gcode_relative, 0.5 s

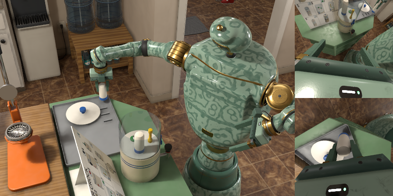R 245 -582 96, -1 0 -100, -74 67 0, 39. L 332 199 338, 26 -70 -66, -94 -35 0, 110. Base. Camera 1227 512 1266, -59 -48 -65, -64 77 2

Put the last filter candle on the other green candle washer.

T1 G91 G1 X78.2 Y60.5 Z67.4 A0.1 B-0.3 C36.4 S29.2
